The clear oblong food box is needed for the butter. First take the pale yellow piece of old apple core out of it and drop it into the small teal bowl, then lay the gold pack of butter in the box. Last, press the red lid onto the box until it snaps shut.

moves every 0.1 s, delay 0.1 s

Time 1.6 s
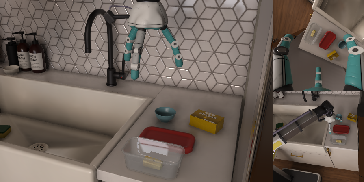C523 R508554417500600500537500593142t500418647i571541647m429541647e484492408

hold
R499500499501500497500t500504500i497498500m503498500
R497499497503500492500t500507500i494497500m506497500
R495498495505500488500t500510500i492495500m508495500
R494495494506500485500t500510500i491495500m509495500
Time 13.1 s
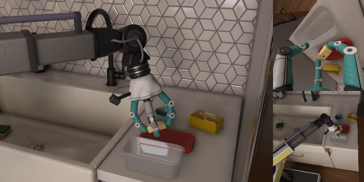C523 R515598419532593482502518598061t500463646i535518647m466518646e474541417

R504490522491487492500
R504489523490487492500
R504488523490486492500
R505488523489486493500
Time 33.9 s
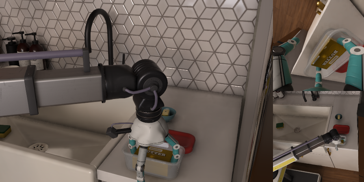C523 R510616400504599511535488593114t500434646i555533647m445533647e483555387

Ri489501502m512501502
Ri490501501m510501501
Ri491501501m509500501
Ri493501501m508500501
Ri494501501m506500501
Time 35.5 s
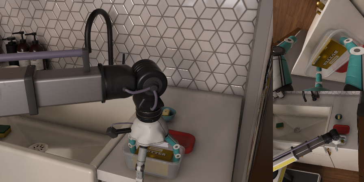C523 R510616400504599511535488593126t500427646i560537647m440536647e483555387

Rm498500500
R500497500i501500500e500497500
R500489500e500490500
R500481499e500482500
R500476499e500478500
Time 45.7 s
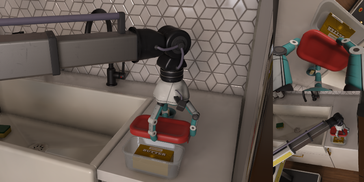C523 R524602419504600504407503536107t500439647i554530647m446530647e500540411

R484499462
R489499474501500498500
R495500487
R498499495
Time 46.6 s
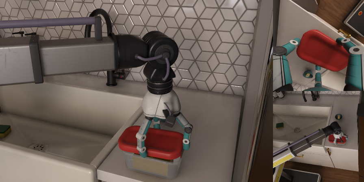C523 R518602404508600506407505536107t500439647i554530647m446530647e489540394

R500502500m523492499
R500502500
R500503500
R500503500
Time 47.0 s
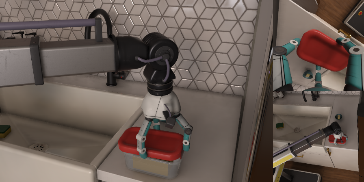C523 R518602404508600506407505536107t500439647i554530647m446530647e489541394

R500504500
R500504500
R500505500
R500505500
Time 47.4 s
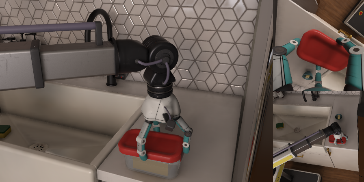C523 R518604404508600506407505536107t500439647i554530647m446530647e489543394

R500505500
R500504500
R500504500
R500504500
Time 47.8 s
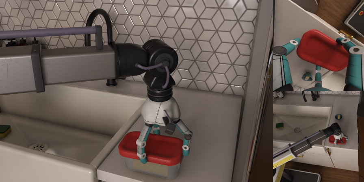C523 R518606404508600506407505536107t500439647i554530647m446530647e489545394

R500499500e500499500
Ri477492500
hold
hold
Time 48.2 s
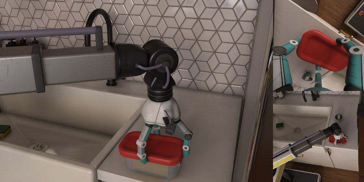C523 R518606404507600507407505536107t500439647i554530647m446530647e489545393

hold
R504500502
R507500503
R508500503499500501500
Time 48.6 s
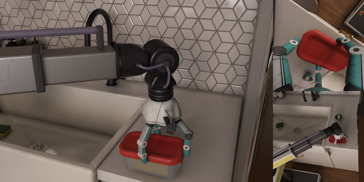C523 R520606404507600506407505536107t500439647i554530647m446530647e491545394

R506500502
R503500502497500503500
R501501501495500505500
R501500501497500504500
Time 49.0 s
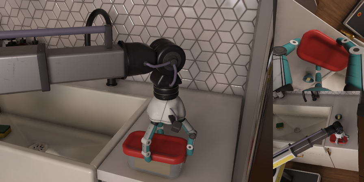C523 R521606405504600503407503535107t500439647i554530647m447530647e493545396

R500500500
hold
hold
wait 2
R500502499
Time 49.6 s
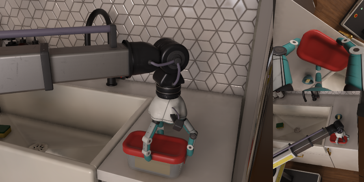C523 R521607405502600501406501535107t500439647i554530647m446530647e496545398

R500503499
R500503500
R500503500m523491500
R500504500i475492500
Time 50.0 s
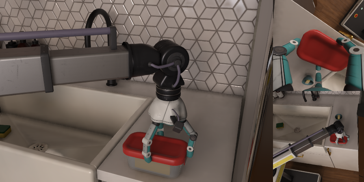C523 R521608405502600501406501535107t500439647i554530647m446530647e496546398

R500504500
hold
R500501500
hold
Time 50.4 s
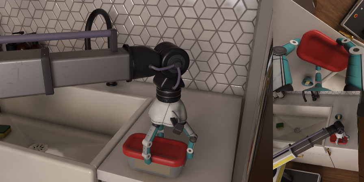C523 R521609405501600501406500535107t500439647i554531647m446530647e496547398

hold
R500500500500500500500
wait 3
Rt500507500i483494500m517494500
Rt500502500i495498500m505498500
Rt500499500i500500501m499500500
Ri500500501
Rt500499500i500501500m500500501
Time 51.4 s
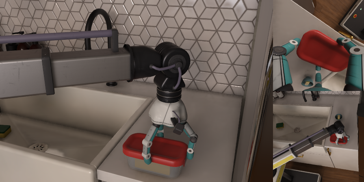C523 R521609405500600501406500535110t500438647i556531647m444531646e497547398

Rt500499500i500501500m500501500
Rt500497500i502502500m498502500
Rt500492500i506505500m494505500
Rt500491500i508505500m492505500
Ri505503500m495503500
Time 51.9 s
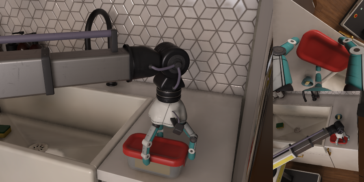C523 R521609405501600501406500535122t500432647i560535647m440534647e496547398

hold
hold
hold
hold
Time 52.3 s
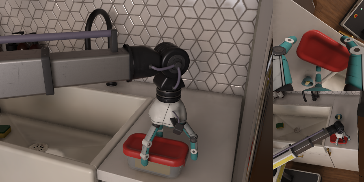C523 R521609405501600501406500535130t500427647i563537647m437536647e496547398

hold
R500499500
R500494500e500494500
R500486500e500486500
R500478500e500480500
R500474500e500478500
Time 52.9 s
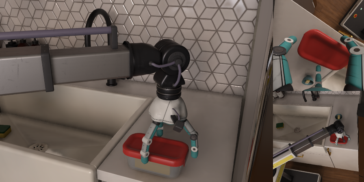C523 R521606405501600501406500535130t500427647i563537647m437536647e496545398

R500475500e500478500
R500479500e500479500
R500487500e500487500
hold
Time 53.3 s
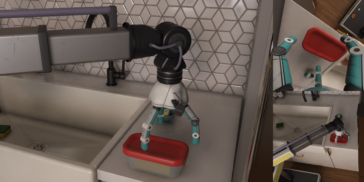C523 R521596405501600501406500535130t500427647i563537647m437536647e496535398

hold
hold
hold
R497499498502500495500
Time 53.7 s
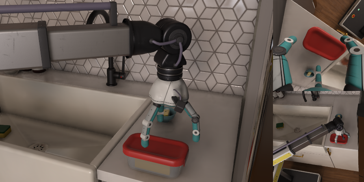C523 R521595405501600501406500535130t500427647i563537647m437536647e496534398

R493498497503500489500
R489496496504500485500
R488493497505500482500
R488491497506500481500
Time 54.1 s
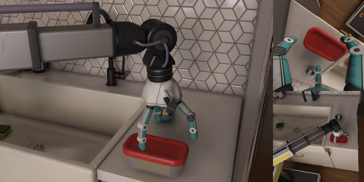C523 R519595404515599505407512535130t500427647i563537647m437536647e486534395

R488488496506500482500
R488485496506501482500
R486483495506501482500
R483480495505500481500
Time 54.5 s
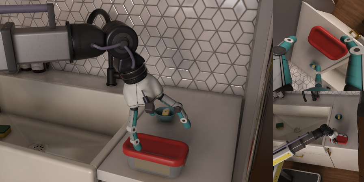C523 R515589403541590513414534538130t500427647i563537647m437536647e465534389

R482479494505500482500
R481482494504500486500
R482487494503500491500
R489493497
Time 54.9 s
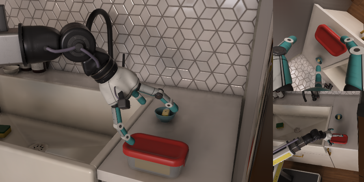C523 R507581401562576518425552541130t500427647i563537647m437536647e445534383

R496498499500500499500
hold
hold
hold
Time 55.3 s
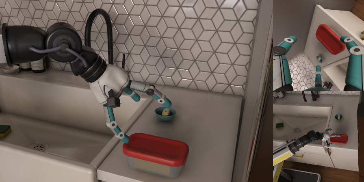C523 R504579400565574519427554541130t500427647i563537647m437536647e440533382

hold
hold
hold
hold
